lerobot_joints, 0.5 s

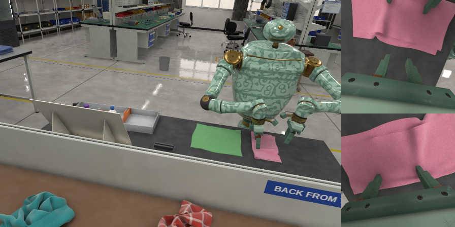R joints 48 28 -60 111 90 -116 25, 412 -77 815, 3 18 -98, 98 -18 0, 85. L joints 75 29 -82 106 104 -100 6, 432 62 863, -3 -17 -98, -99 17 0, 39. Torso joints 299. Base. Camera 1579 -526 1531, -89 -3 -45, -7 99 7
{"right_j1.pos": 48.2, "right_j2.pos": 27.7, "right_j3.pos": -59.9, "right_j4.pos": 111.4, "right_j5.pos": 90.2, "right_j6.pos": -116.1, "right_j7.pos": 25.3, "right_grip.pos": 77, "left_j1.pos": 75.2, "left_j2.pos": 29.2, "left_j3.pos": -81.7, "left_j4.pos": 106.4, "left_j5.pos": 104.5, "left_j6.pos": -100.2, "left_j7.pos": 6.3, "left_grip.pos": 35, "t1.pos": 298.9, "forward.pos": 0.0, "left.pos": 0.0, "turn_left.pos": 0.0}

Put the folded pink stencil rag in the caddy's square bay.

{"right_j1.pos": 50.4, "right_j2.pos": 30.2, "right_j3.pos": -60.3, "right_j4.pos": 114.9, "right_j5.pos": 94.6, "right_j6.pos": -118.5, "right_j7.pos": 28.8, "right_grip.pos": 36, "left_j1.pos": 72.8, "left_j2.pos": 23.4, "left_j3.pos": -82.2, "left_j4.pos": 102.5, "left_j5.pos": 100.9, "left_j6.pos": -99.9, "left_j7.pos": 7.9, "left_grip.pos": 35, "t1.pos": 298.8, "forward.pos": 0.0, "left.pos": 0.0, "turn_left.pos": 0.0}
